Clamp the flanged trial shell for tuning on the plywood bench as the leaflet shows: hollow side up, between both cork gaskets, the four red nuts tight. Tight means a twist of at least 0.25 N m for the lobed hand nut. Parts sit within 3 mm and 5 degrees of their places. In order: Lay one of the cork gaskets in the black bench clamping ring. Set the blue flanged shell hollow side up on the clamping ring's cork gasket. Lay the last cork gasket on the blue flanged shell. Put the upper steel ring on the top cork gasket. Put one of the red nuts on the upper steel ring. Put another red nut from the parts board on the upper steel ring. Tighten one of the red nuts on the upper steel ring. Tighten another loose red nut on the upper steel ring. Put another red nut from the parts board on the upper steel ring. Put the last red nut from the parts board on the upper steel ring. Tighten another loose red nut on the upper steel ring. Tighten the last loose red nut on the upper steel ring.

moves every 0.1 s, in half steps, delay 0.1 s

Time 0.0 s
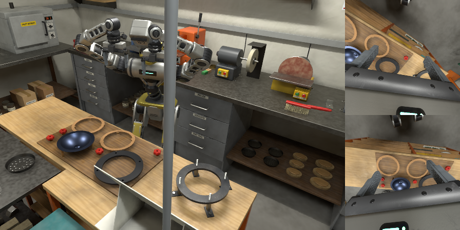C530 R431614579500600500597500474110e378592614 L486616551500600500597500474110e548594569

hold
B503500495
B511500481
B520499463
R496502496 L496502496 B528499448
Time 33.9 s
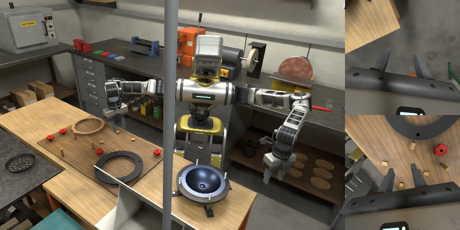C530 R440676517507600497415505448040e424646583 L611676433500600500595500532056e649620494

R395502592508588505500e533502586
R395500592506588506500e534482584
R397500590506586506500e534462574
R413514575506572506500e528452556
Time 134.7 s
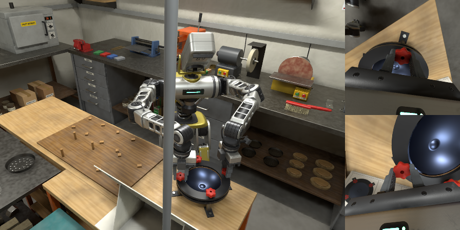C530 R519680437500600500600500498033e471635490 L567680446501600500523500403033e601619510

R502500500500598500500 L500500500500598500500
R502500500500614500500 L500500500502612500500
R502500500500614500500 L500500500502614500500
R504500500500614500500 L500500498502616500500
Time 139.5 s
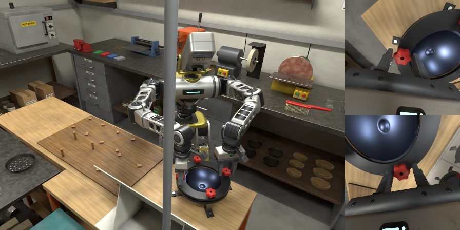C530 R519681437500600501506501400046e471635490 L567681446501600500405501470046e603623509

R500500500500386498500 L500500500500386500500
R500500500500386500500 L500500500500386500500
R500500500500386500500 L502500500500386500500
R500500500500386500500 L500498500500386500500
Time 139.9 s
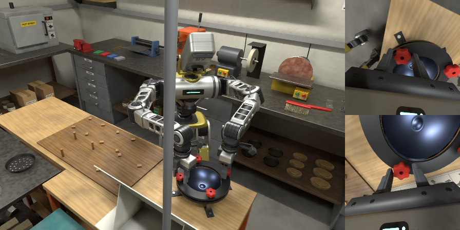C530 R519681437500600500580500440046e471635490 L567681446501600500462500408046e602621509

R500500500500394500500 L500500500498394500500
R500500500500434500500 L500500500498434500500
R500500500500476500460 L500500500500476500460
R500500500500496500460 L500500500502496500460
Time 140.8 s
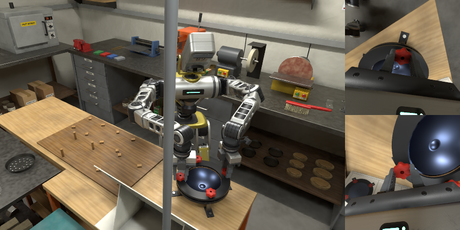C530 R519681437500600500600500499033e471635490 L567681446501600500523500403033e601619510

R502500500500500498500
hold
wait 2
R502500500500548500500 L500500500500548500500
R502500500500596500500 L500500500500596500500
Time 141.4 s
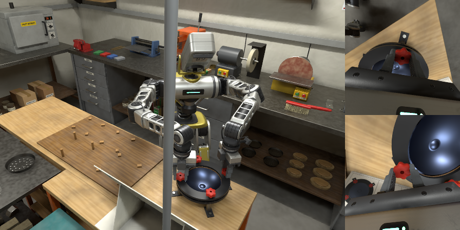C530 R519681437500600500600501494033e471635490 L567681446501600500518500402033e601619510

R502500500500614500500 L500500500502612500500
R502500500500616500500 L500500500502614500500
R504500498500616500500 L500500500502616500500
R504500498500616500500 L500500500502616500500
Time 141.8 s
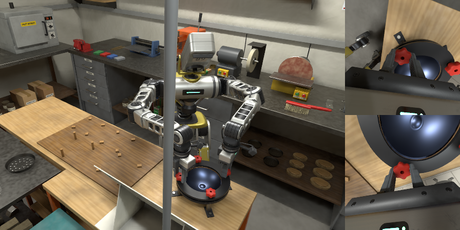C530 R519681437500600500561500421033e471635490 L567681446500600499438500422033e603621509

R504500498500616500500 L500500500502614498500
R506500496500616500500 L498500500502614498500e496500500
R506500496500616500500 L500500500502614498500
R506500494500616500500 L500500500502614498500
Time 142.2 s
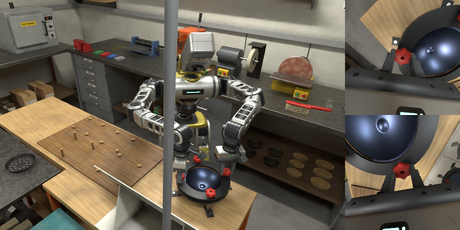C530 R518681438500600500479500402033e470635490 L567681446500600499400500497033e603623509

R506500494500616500500 L500500500502616498500
R505500492500616500500 L500500500502616498500
R503500492500616500500 L500500500500614498500
R503500492498616500500 L500500500500614498500
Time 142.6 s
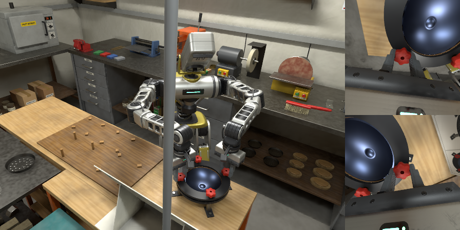C530 R519681438500600501412501453033e470635490 L567681446499600500434500575033e604625509

R503500490498616502500 L500500500500614498500
R501500490498618502500 L500500500500614498500
R501500490498618502500 L500500500500616498500
R499500490498616502500 L500500498500616498500
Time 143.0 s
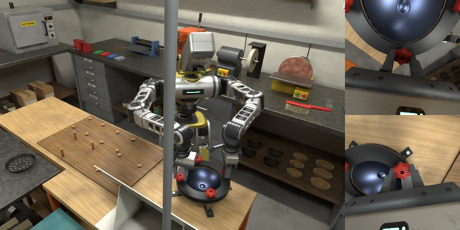C530 R519681438501600501407500538033e470635490 L567681447500600500514500599033e604626508

R499500490498616502500 L500500498500614498500
R499500492500616502500 L500500498498614498500
R497500492500616504500e508490499 L500500500498614498500
R497500492500616504500 L500500498500614498500
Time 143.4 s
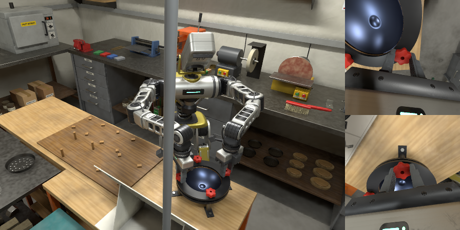C530 R519681438501600500469500595033e470636490 L567681447500600500585500553033e604628508

R498500494500618502500 L500500498500614500500
R498500494500610502500 L500500498500608500500
R498500496500568502500 L500500498500566500500
R498500496500524502514 L500500498500522500514
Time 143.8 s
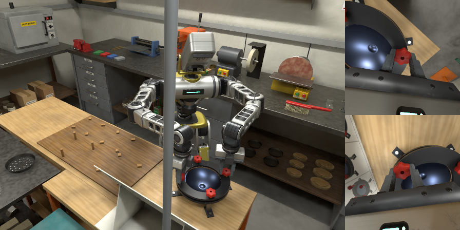C530 R519681438501600500547500588033e470634490 L567681447500600500597500475033e604629508

R498500496502506502513 L500500498500504500513
hold
R498500500500500500500
R498500500
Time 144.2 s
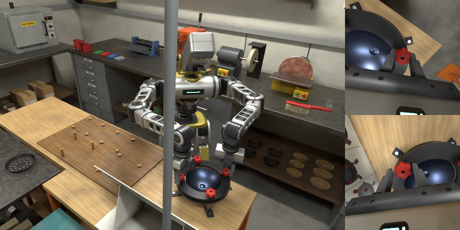C530 R519681437500600500551500586046e471634490 L567681446500600500596500471035e604629508

L500500500
R500500500500492500500 L500500502500490500500
R500500500500452500500 L500500500500450500500e498488502
R500500500500408500500 L500500500500408500500
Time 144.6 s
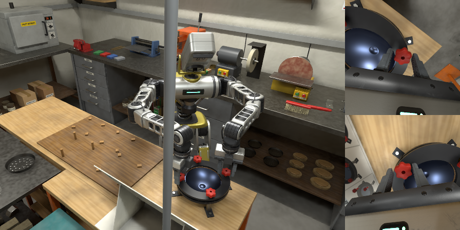C530 R519681437500600500544500590046e471634490 L567681446500600500598500479046e604629508

R500500500500390500500 L500500500498390500500
R500500500500386500500 L502502500500386500500
R500500500500386500500 L502500500500386500500
R500500500500386500500 L498500500500386500500
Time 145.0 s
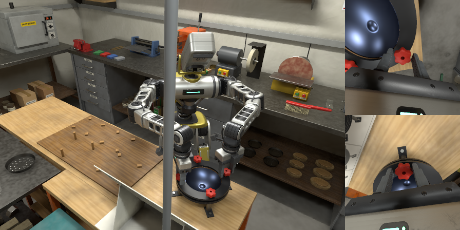C530 R519681437500600500464500593046e471634490 L567681446500600500581500558046e604627508

R500500500500386500500 L500500500498386500500
R500500500500384500500 L500500500498386500500
R500500500500384498500 L500500500500386500500
R500500500500386498500 L498500500500386500500
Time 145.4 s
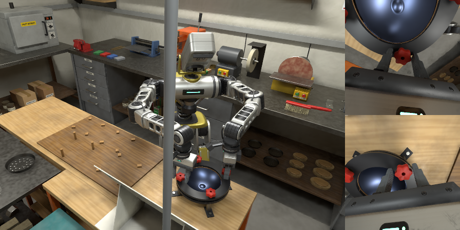C530 R519681437500600501405500532046e471634490 L567681446501600500508500600046e604626508

R500500500498386500500 L500500500500384500500
R500500500498386500500 L500500500498386500500
R500500500500386500500 L500500500498386500500
R500500500500386500500 L500500500500386500500
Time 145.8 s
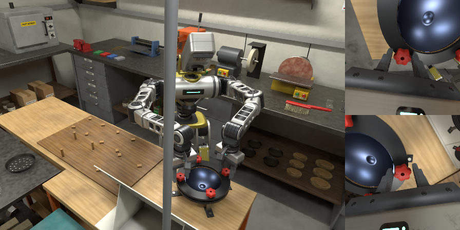C530 R519681437500600500414500448046e471634490 L567681446501600500429501570046e603625509

R500500500500386500500 L500500500500386500500e496488502
R500500500500386500500 L500498500500386500500
R500500500500386500500 L500498500498386500500
R500500500500386500500 L500500500498386500500
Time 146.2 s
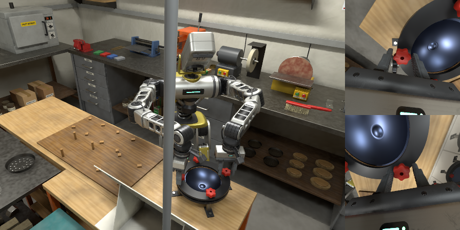C530 R519681437500600500485500401046e471634490 L567681446500600500400500491046e603623509

R500500500500386500500 L502500500500384500500
R500500500500386500500 L500500500500384500500
R500500500502386500500 L500500500500386500500
R500500500502384500500 L498500500500386500500
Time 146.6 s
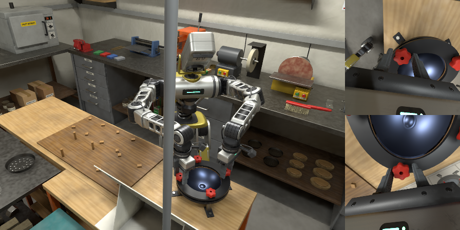C530 R519681437500600500566500424046e471634490 L567681446501600500443500418046e602622509

R500500500500384498500 L500500500500386500500
R500500500500394498500 L500500500500394500500e494488504
R500500500500434500500 L500500500500434500500
R500500500500478500460 L500500500500478500460
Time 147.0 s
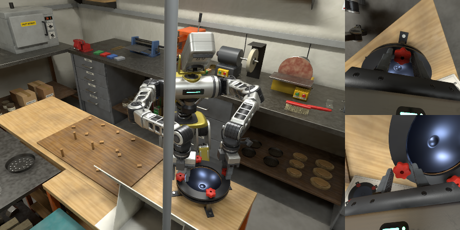C530 R519681437500600500600500495046e471635490 L567681446501600500519500402046e601620509

R500500500500498500460 L500500500500498500460
R502500500500500500467 L500500500498500500467
hold
hold
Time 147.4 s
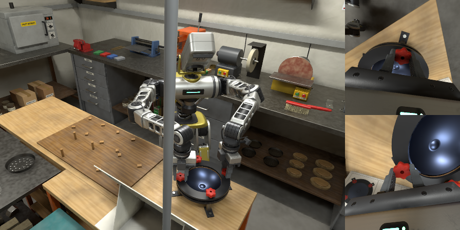C530 R519681437500600500600500499033e471635490 L567681446500600500524500403033e601619510

hold
R500500500500548500500 L500500500500548500500
R500500500500596500500 L500500500500596500500
R502500500500612500500 L500500500500612500500
R502500500500614500500 L500500498500614500500
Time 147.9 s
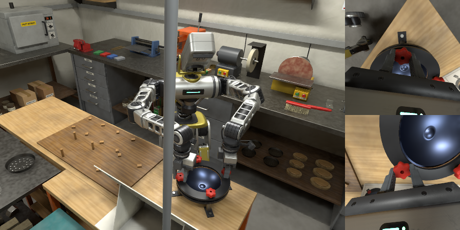C530 R519681437500600500589500455033e470635490 L567681447500600500478500403033e602620509

R504500500500614500500 L500500498500614500500
R504500498500614502500 L500500498500612500500
R506500498500614500500 L500500498500612500500
R506500498500614500500 L500500498500614500500
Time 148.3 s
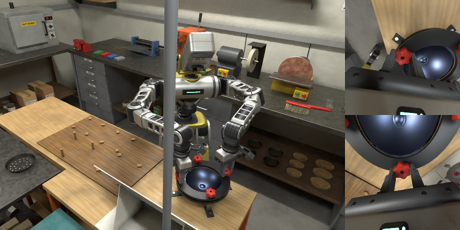C530 R518681438500600500523500403033e470635490 L567681447500600500412500453033e603623509

R506500496500614500500 L500500498500614500500
R506500496500614500500 L500500498502614498500
R506500494500614500500 L500500498502614498500
R505500492500614500500 L498500498500614498500
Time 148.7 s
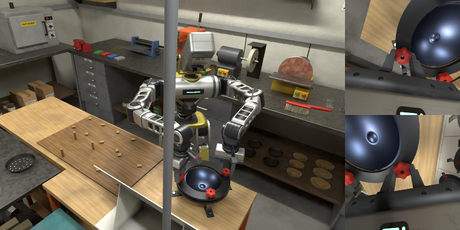C530 R518681438500600500441500419033e470635490 L567681447500600500407500537033e604625509

R505500492500614500500 L498500498500614498500e498498500
R505500490498614500500 L498500498500614498500
R503500490498614500500 L498500498500614498500
R503500490498614500500 L498500498500612498500
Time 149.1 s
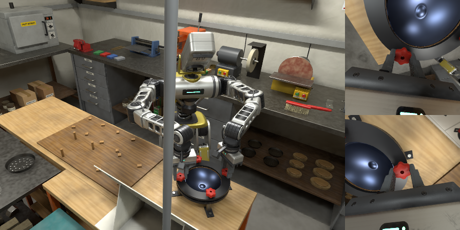C530 R519681438500600501400500492033e470635490 L567681447500600500468500595033e604625509

R501500490498614502500 L498500498500612498500
R499500490498614502500 L498500500500614498500
R499500490498614502500 L498500500500614498500
R497500490500614502500 L498500500500614498500
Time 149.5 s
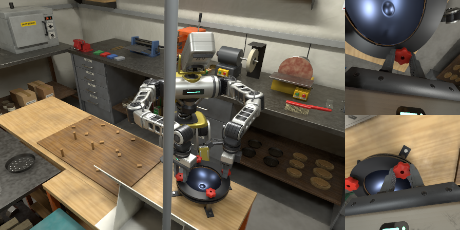C530 R519681438501600501429500570033e470635490 L567681446500600500551500586033e604627508

R497500490500616502500 L498500500500614498500
R497500492500608502500 L498500500500606498500
R495500492500568502500 L500500500500568498500
R496500494500528502500 L500500500500528500500
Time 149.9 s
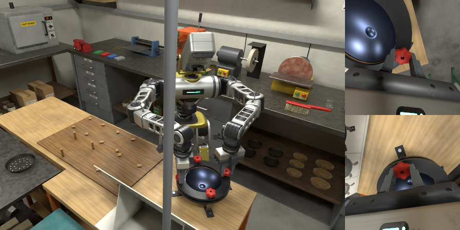C530 R520681438501600500497500600033e470635490 L567681446500600500596500527033e604628508

R496500494500512502500
hold
R500500500500500500500
hold
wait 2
